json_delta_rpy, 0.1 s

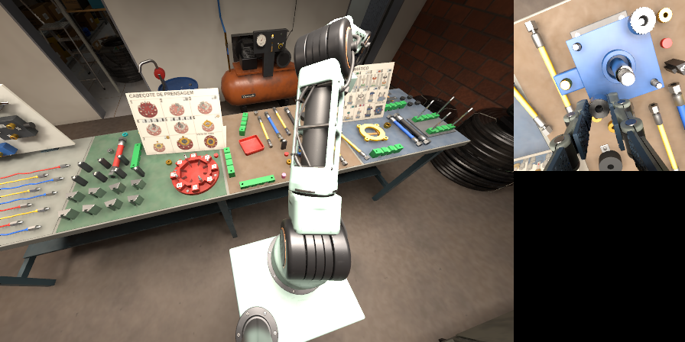R 541 -355 210, 1 0 -100, 10 99 0, 23. Base. Camera -9 116 700, 56 -15 -82, -26 -97 0

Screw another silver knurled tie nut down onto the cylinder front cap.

{"arm": {"position": {"x": 0.5, "y": 0.0, "z": -0.1}, "rotation": {"roll": 0.0, "pitch": 0.2, "yaw": -12.7}, "grip": 0.10}}
